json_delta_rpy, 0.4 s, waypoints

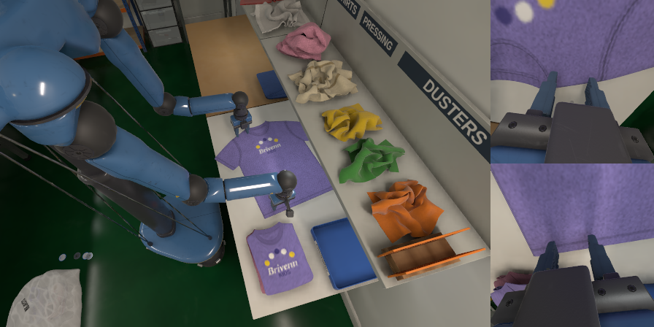R 531 -245 38, -1 0 -100, 99 16 -1, 47. L 462 178 39, -1 0 -100, -99 -16 1, 45. Base. Camera 331 -576 1002, 9 50 -86, 97 -23 -3

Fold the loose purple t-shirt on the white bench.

{"right": {"position": {"x": -0.7, "y": -0.9, "z": -21.2}, "rotation": {"roll": 0.0, "pitch": -0.2, "yaw": 0.0}}, "left": {"position": {"x": -0.4, "y": -1.0, "z": -22.0}, "rotation": {"roll": 0.0, "pitch": -0.2, "yaw": 0.0}}, "base": {"forward": -0.1, "left": 0.1, "turn_left": 0.0}}
